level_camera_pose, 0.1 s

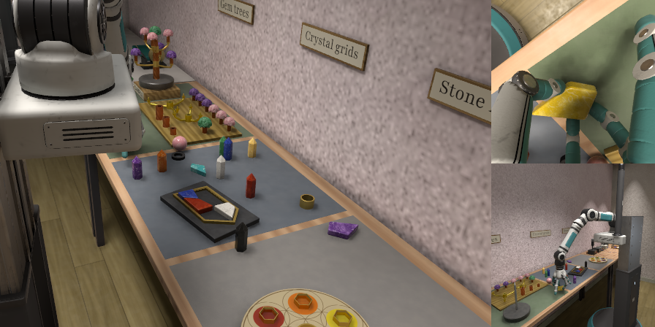R -352 643 1349, 0 100 0, 86 0 52, 40, tips 0 -28 146, 98 -32 140, 17 22 147, -17 22 147, -96 -32 142. Base. Camera 1480, 3 46 89, 100 -6 0
R412661587500600500586500552040t500500500i500500500m500500500r500500500l500500500 B500500500

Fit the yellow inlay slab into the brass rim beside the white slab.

R415650584501600500584500554025t500514494i494502503m491489494r509489494l497499498
